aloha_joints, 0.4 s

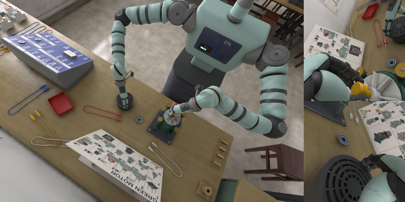R joints 27 70 -53 101 86 -34 -8, 423 -301 828, 0 0 -100, 71 70 0, 81, tips 13 -14 101, 18 100 96, 3 98 101. L joints 66 41 -62 118 75 -83 67, 419 1 1012, 0 0 -100, -71 71 0, 14, tips 13 -25 104, 20 -52 105, 4 -51 105. Torso joints 314. Base. Camera 748 -48 1659, -45 -11 -89, -51 85 15
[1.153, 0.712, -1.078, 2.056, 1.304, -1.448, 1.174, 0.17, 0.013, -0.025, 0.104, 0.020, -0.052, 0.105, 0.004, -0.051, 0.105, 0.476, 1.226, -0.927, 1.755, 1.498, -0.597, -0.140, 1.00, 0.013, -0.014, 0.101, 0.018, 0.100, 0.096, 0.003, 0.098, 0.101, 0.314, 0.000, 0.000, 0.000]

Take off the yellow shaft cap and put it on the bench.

[1.160, 0.715, -1.076, 2.058, 1.314, -1.452, 1.175, 0.00, 0.016, -0.052, 0.093, 0.018, -0.037, 0.099, 0.004, -0.038, 0.098, 0.478, 1.224, -0.929, 1.751, 1.500, -0.601, -0.141, 1.00, 0.012, 0.016, 0.105, 0.016, 0.078, 0.102, 0.005, 0.072, 0.104, 0.314, 0.000, 0.000, 0.000]
